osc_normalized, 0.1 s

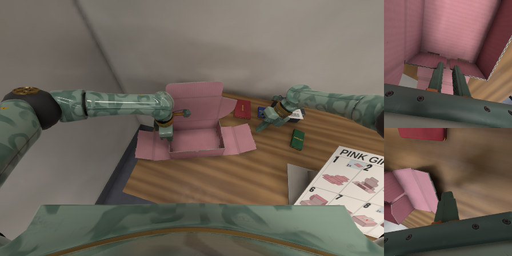R 482 -322 848, -12 41 -90, 8 -90 -42, 0. L 425 98 878, 2 -1 -100, -100 -9 -1, 19. Base. Head 0 57. Camera 109 0 1436, 54 0 -84, 0 -100 0

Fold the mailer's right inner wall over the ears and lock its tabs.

[-0.005, 0.025, -0.052, 0.000, -0.001, -0.006, 1.00, 0.000, 0.000, 0.000, 0.000, 0.000, 0.000, 0.58, 0.000, 0.000, 0.000, 0.000, 0.000]
